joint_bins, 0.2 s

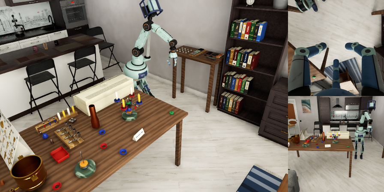R joints -20 14 103 -4 54 -17, 426 156 246, 1 0 -100, 77 64 1, 57, tips 0 -37 147, 31 18 146, -32 19 146. Torso joints 236. Base. Camera 2029 -1528 1230, -68 52 -52, 63 77 -6

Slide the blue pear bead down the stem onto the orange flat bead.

128 128 128 128 128 128 103 128 128 128 128 128 128 128 128 128 128 108 125 129
